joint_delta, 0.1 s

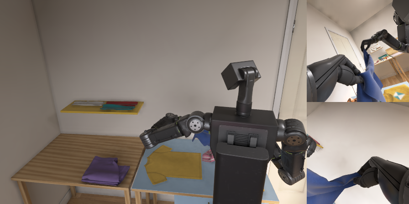R joints 15 14 -38 139 2 -60 24, 441 33 1256, 55 45 -71, 63 34 70, 0, tips 10 36 104, 15 42 105, 3 41 106, -11 38 102, -24 40 92. L joints -6 62 0 105 140 -63 -68, 408 253 1189, 3 -71 -70, -39 64 -66, 0, tips 12 -31 106, 16 -42 105, 5 -42 107, -10 -38 103, -23 -40 92. Torso joints 939. Base. Camera -947 55 1906, 87 33 -36, 34 -94 -5

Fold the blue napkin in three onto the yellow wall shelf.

R548479438499393460501500t505516493i502489495m501494496r500500500l500500500 L474487508500499514491501t503479493i501510496m499508496r500499500l500500500 B500500500
